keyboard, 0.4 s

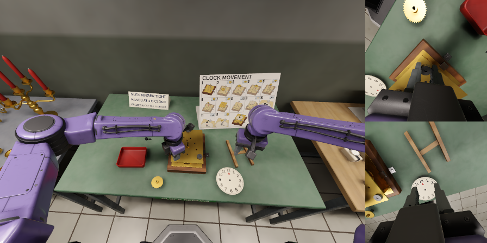R 245 550 296, 0 100 0, 97 0 -23, 38. L -34 604 313, 0 100 0, -49 0 87, 24. Base. Head 0 50. Camera 697, 0 77 64, 100 0 0

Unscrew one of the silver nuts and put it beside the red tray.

L> q51 x24
